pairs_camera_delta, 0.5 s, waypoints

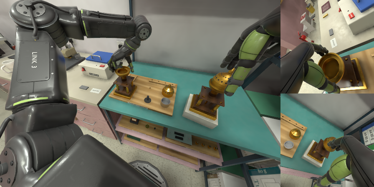R 210 -44 223, 0 69 72, 50 -62 60, 96, tips 15 -12 123, 21 106 124, 4 106 125, -13 107 122, -28 104 102. L -97 -130 514, 1 69 72, 100 6 -6, 92, tips 15 7 124, 24 -101 126, 6 -101 126, -10 -41 66, -21 -39 60. Camera 1327, 0 -69 -72

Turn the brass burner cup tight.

R: position x=+0 y=+0 z=+0 rotation rx=+0.1 ry=+0.0 rz=+0.0 | L: position x=+0 y=-1 z=+0 rotation rx=-0.2 ry=+7.5 rz=+7.9 grip=-26 thumb thumb_x=+0 thumb_y=-7 thumb_z=+0 index index_x=+0 index_y=+8 index_z=+0 middle middle_x=+0 middle_y=+9 middle_z=+0 ring ring_x=+0 ring_y=+0 ring_z=+0 little little_x=+0 little_y=+0 little_z=+0
